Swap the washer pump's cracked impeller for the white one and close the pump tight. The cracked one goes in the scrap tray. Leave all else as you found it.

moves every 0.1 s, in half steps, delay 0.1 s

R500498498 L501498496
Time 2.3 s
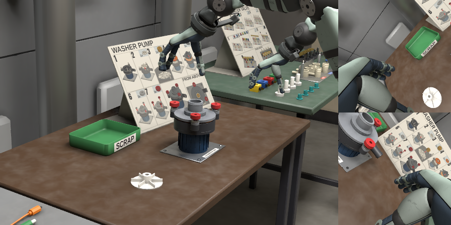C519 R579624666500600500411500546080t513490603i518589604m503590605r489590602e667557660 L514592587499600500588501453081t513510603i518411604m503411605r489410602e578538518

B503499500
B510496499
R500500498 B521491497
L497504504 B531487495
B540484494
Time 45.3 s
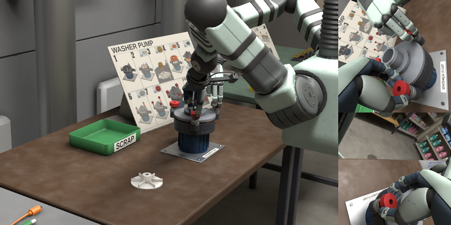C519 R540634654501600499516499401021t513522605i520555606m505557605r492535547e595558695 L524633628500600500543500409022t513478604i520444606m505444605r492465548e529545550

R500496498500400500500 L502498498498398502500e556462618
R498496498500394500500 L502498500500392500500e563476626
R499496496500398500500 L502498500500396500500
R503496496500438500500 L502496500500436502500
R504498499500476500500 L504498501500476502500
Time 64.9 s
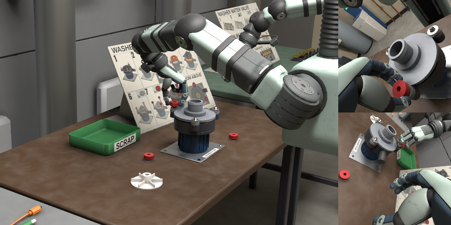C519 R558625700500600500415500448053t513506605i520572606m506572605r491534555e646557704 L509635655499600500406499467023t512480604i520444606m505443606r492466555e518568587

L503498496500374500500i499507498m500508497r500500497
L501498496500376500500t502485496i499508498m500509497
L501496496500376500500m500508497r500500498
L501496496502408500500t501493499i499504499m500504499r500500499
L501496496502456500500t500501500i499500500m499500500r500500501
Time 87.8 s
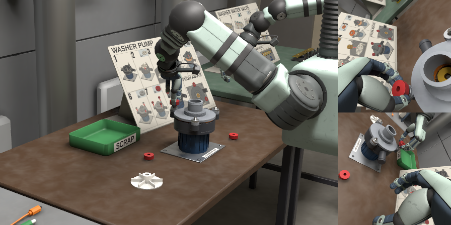C519 R558625700500600500415500448053t513506605i520572606m506572605r491534555e646557704 L509634655500600499498499400022t512478604i520444605m506443605r492466550e516558566

L502498498500378502500
L500496498498376502500m499507497r500499499
L500496500498378502500
L502496500500378502500
L502496498500384502500e581524614
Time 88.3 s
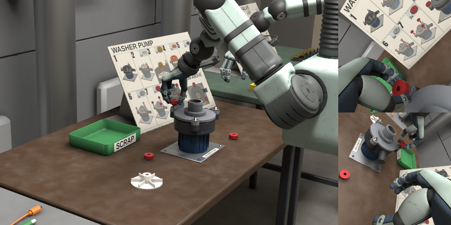C519 R558625700500600500415500448053t513506605i520572606m506572605r491534555e646557704 L509633655501600499589499454022t514478604i520444605m505444605r492465548e532550585

L502498498500424502500r499499499
L502498498500470500500
hold
L501500496
Lt500487497
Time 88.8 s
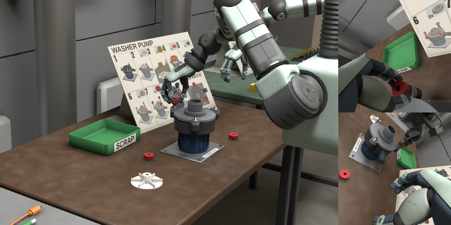C519 R558625700500600500415500448053t513506605i520572606m506572605r491534555e645557704 L509632655500600500600500508022t514478604i520444605m505444605r491464547e542553600

hold
L502500500
hold
hold
hold
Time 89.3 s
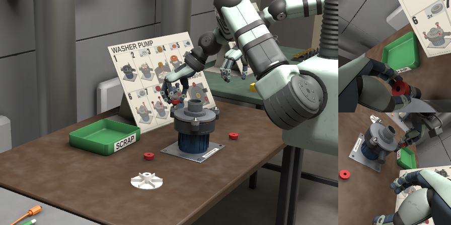C519 R558625700500600500415500448053t513506605i520572606m506572605r491534555e646557704 L509633655500600500600500508022t513479604i519444605m505444605r491464547e542554601

R491498480 L502488498
R478496460 L502474498
R463494437 L501460496
R454492420 L498452488500502500500
R448492411 L493460452500510500500
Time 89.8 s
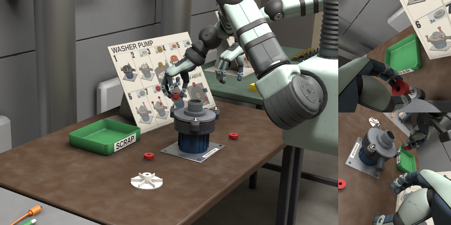C519 R552625691500600500415500448053t513506605i520572606m506572605r491534555e641555703 L509627655500600500600500508022t513479604i519444605m505444605r491464547e544552600

R446492408 L489474415500518500500
R446492406500502502500 L485492390500530500500
R446492406 L486510384500542500500t500486496m500506498
R446494408 L488526387500552500500
R446494410500500500500 L491538395500556498500
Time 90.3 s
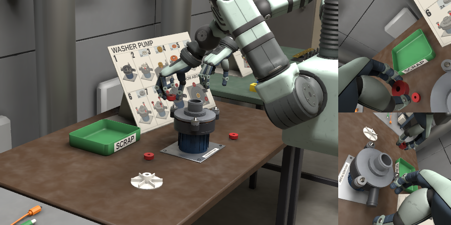C519 R538623667500600500414500448053t513506605i520572606m506572605r491534555e625548697 L506625632500600500598500482022t512479604i519444605m505444605r491464547e536543575

R447496413 L492560410500560498500
R449498417e427492460 L495582430500562498500
R460502435e442498468 L497598453500562500500
R473504453e457500475 L500606472502560500500
R489502478e478502488 L503600484502552500500
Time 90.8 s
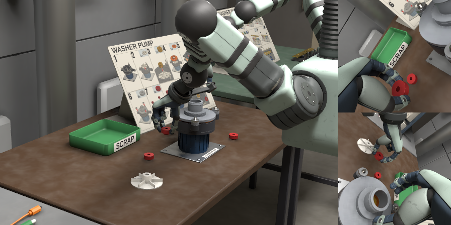C519 R525623645501600500414500448053t513506605i520572606m506572605r491534555e605544685 L504648613501600500570500429022t512479604i519445605m505444605r491464547e516561538

L502586490500544500500
L501562494500534502500
L502538498500522502500
L502516500500510500500
L502504500500504500500
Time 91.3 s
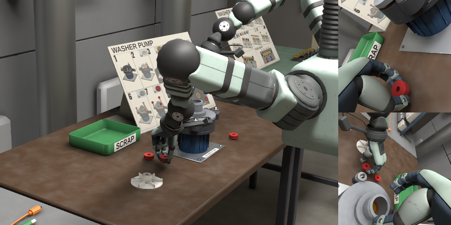C519 R524623644500600500414500448053t513506605i520572606m506572605r491534555e604544684 L504663611500600500550499413022t512479604i519445605m505444605r491464547e511575532

hold
R502500500502500500500
hold
hold
hold
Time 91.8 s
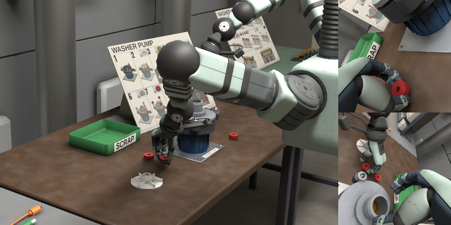C519 R524623645500600500414500448053t513506605i520572606m506572605r491534555e604544684 L504663611500600500549500413022t512479604i519445605m505444605r491464547e511575531

hold
R504498501
L504496501
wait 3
R502510502
R501522504498500502500
R501534504
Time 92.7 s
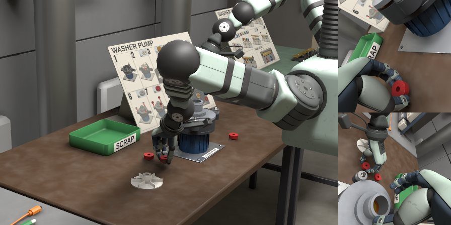C519 R524625645500600500414500448053t513506605i520572606m506572605r491534555e603545685 L504662611500600500549500413022t512479604i519445605m505444605r491464547e511575532

R502538502t500501499m500498500
R504534501t500504499i500497499m500495500
R504522499t500505500
R502510500t500506500i500497499m500495500
Ri500495500m500495500
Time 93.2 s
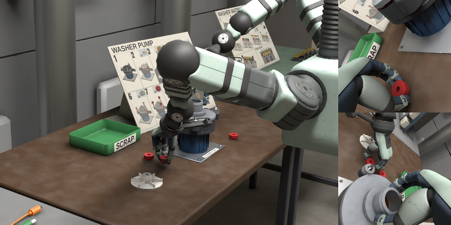C519 R524633645500600499414499448046t513510604i520569605m506568605r491534555e600547686 L504662611500600500549500413022t512479604i519445605m505444605r491464547e511575532

Rt500504500i500495500m500495500
Rt500499500i500495500m500495500
Ri500495500m499500500
Rt500501500i500500501m500499500
Rt500511499i500498500m500496499
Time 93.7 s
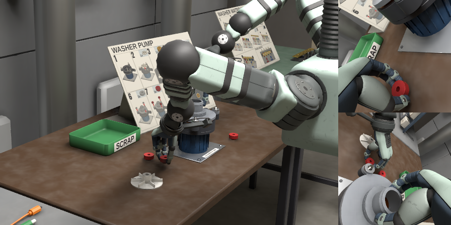C519 R524633645500600499414499448041t513511604i520564606m505564605r491534555e600547686 L504662611500600500549500413022t512479604i519445605m505444605r491464547e511575532

Rt501519497i499494499m500492498r501500497 Lt502486496i499508498
Rt501523496i499490498m500490497 L502500500
Ri499490498m500489497 L502504500
Rt502521495i499488497m500488496r500500498 L502506500
Rt502521495i499488498r500500498 L502508500
Rr500500498 L502510498
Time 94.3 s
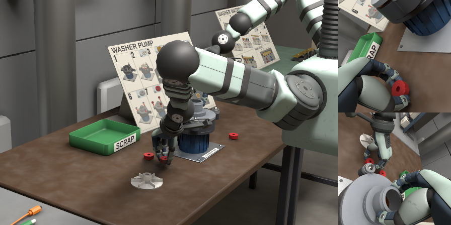C519 R524633645500600499414499448036t513514604i520564605m506563605r492534552e600547686 L504663612500600500549500413022t512479604i520445605m505444605r491464547e510576532

Rm499488497r500500498 L502510498
L502508500
Rr500501498 L502508500
L502508500
L502498500
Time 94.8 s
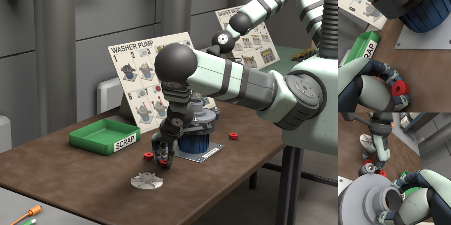C519 R524633645500600499414499448036t513514604i520563605m505563605r492534549e599547686 L504666611500600500549500413022t512479604i520445605m505444605r491464547e510577532

hold
Rt502522495r499501499
hold
hold
hold
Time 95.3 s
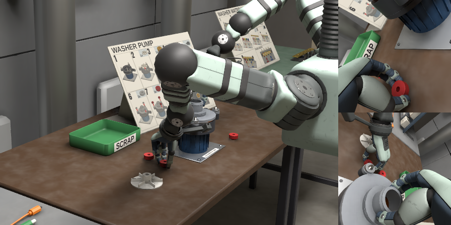C519 R524633645500600499414499448036t513514604i520563605m505563605r491536547e600547686 L504666611500600500549500413022t512479604i520445605m505444605r491464547e510577533

R502488500 Lt502487497i499507498m501505499
R502476500 Lt501494499i500503499m500502499
R502464500 L504498499t500501500i500499500m499500500
R505458505 Lt499500500i499500500m499500500
R518458529 Lt500500499i499500500
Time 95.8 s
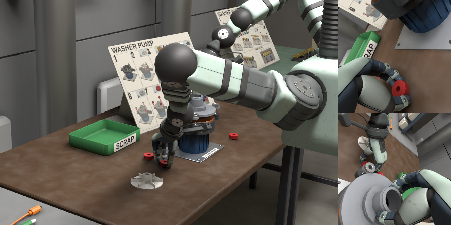C519 R524627646500600499414499448036t513514605i520563605m505563605r491536547e603545685 L504666611500600500549500413025t512481604i520444605m504443605r491464547e510577532

R529462557 L502496500t500500499i500499500m500499500
R540478579 L502488502t500501500i500498500m500498500
R544492590 L502476502m501498500
R546500594 L504452503t500505501i500494500m501495500r500501501
R546502592 L504430501500504500500t501508500i500491500m501492500r500501504
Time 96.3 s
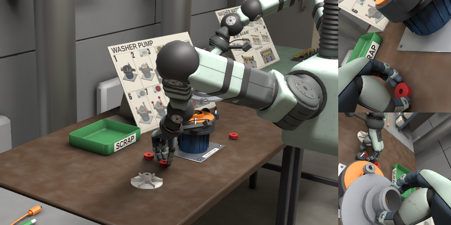C519 R533622666499600499414499449036t513514605i520563605m505563605r491536547e619547694 L504661612500600500549500413029t512482604i519441605m505440605r491464547e511574531

R548504593 L506410503500510502500t501510500i500489500m500489500r501502505
R546510592 L507398507500516500500t501511500i500488500m500488500r501502505
R543526586e537534534 L512396516500522500500t500510500i501490500m500490500r500501505
R538546579e525538534 L518402527500528500500r500500504
R532566566 L529426549500532500500t500503500
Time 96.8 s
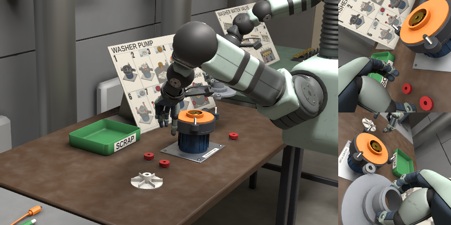C519 R544628690499600500414499449036t513514605i520563605m505563605r491536547e631554703 L506636615500600500534500406059t512497604i520425606m505425605r492467554e520563527

R527580557 L541450569500534500500i500499500
R524586550500500500500 L551474583500534500500e490474577
R523584546 L555492588500532500500e484484587
R520578538 L555500588500530500500
R516566527500500500500 L552504581502526500500
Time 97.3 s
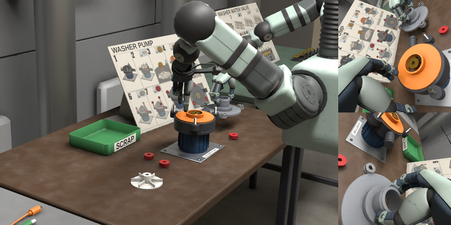C519 R550650703499600499414499448036t513514605i520563605m505563605r491536547e631564711 L518629636499600499505499400061t512497604i520424606m505424605r492466555e518556546

R510548514 L541510559502520498500
R504528503 L525516534502514498500
R501512496 L510512514
hold
R501496496
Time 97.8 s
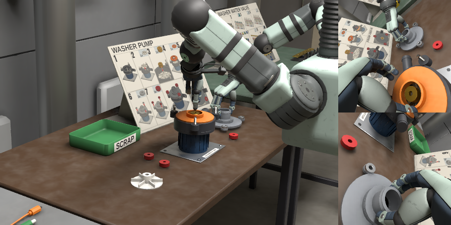C519 R551658706500600499414499448036t513514605i520563605m505563605r491536547e629568713 L524632646500600500495500400061t512497604i520424606m505424605r492466555e517556557

hold
hold
hold
R499498496 L499500496
R499496494 L499500494
hold
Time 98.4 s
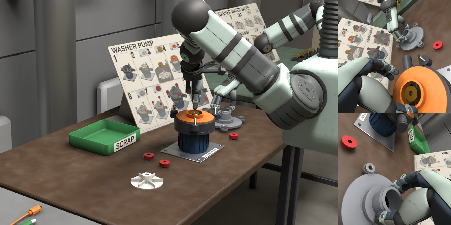C519 R551658705500600499414499448036t513514605i520563605m505563605r491536547e628568713 L524632646500600500495500400061t512497604i520424606m505424605r492466555e517556557

hold
R500498498 L501498496
hold
L501506496
L501520496
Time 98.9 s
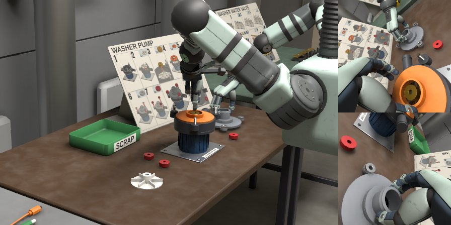C519 R551658705500600499414499448036t513514605i520563605m505563605r491536547e628568713 L524632646500600500495500400061t512497604i520424606m505424605r492466555e517556556

L503530496t500497500i500502500m500503500
L503532496t500495500i500504500m500505500
L502522498500500502500m500505500
L500510498t500495500i500504500m500505500
L500502498500500500500t500496500i500504500m500505500
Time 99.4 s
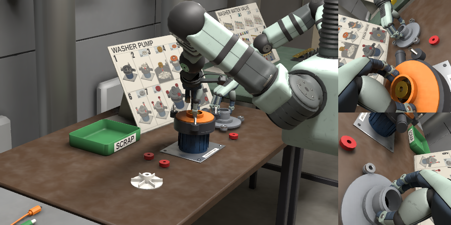C519 R551658705500600499414499448036t513514605i520563605m505563605r491536547e628568713 L524639646499600500495500400051t513493605i520428606m505429605r492466555e515559558

Lt500496500i500504500m500505500
Lt500501500i500505500m500499500
L501498496m500499500
Lt500497500i500501500m500502500
Lt501490499i499502499m500505499r500500499
Rt500522495 Lt501484499i499505500m500508499r500500497
R503500496 Lt501484498i499506499
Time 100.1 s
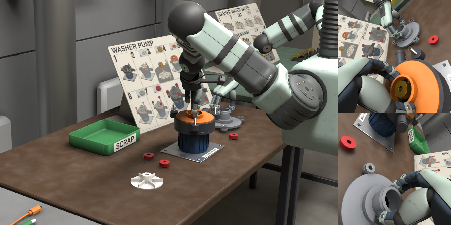C519 R551658705500600499414499448036t513514605i520563605m505563605r491536547e628568713 L524639645500600500495500400047t513491604i520432605m505432605r492466555e515559558

R503504496 Li500508499m500509498
R500506498502500498500 Lr500500498
R500508498 Lr500500498
R500508498 Lt500485498r500500498
R503508496
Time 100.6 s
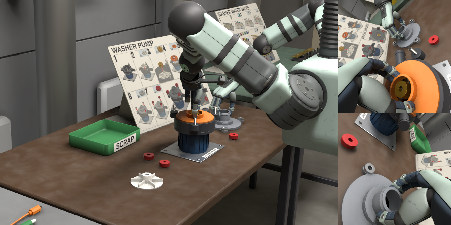C519 R551660705500600500414500448036t512514604i520563605m505563605r491536547e627569713 L524639645500600500495500400046t513490604i520432605m505432605r492466551e515559558

R502496498 Lm500508499r500500498
hold
R500498498
Lr500499498
hold
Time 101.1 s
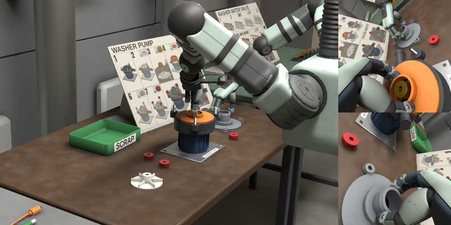C519 R551660705500600500414500448036t512514604i520563605m505563605r491536547e627568713 L524639645500600500495500400046t512490604i520432605m505432605r492466549e515559558

Rt502522495i498489498m501489497
Rt502519496i498491498m501491497
Rt501508499i499496499m500496499 L500490498t501485498r500499499
Rt499500500i501500500m499500500 L501480496
Rt500499500i501500500m499500500 L501466496
L503458496
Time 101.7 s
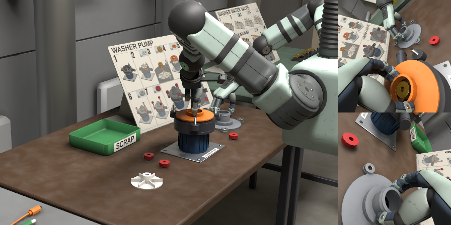C519 R551660705500600500414500448038t512513605i520564605m505564605r491536547e627568713 L524637645500600500495500400046t512490604i520432605m505432605r492464547e516558558

Ri500501500m500501500 L501448480
R502496498t500499500i500502500m500502500 L499446453500504500500
R503488496t500495500i500506500m500506500r500499501 L500460423500508500500
R501478496t500501500i499500500m501499500r501498508 L500484401500514500500
R497458493t501503500 L499498391500518500500
